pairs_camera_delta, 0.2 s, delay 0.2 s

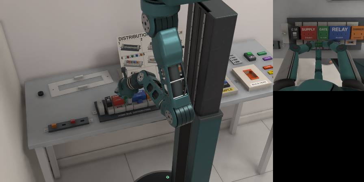R -49 33 1617, -10 45 89, 96 27 -3, 19, tips 0 -19 153, 18 10 153, -12 7 151. Base. Camera 1159, -2 -77 -64

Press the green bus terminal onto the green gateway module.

position x=-2 y=+1 z=+0 rotation rx=+0.1 ry=+0.1 rz=-0.2 grip=-15 thumb thumb_x=+0 thumb_y=+4 thumb_z=-1 index index_x=-5 index_y=-2 index_z=-2 middle middle_x=+0 middle_y=+0 middle_z=+0 | base forward=-17 left=+0 turn_left=+0.0
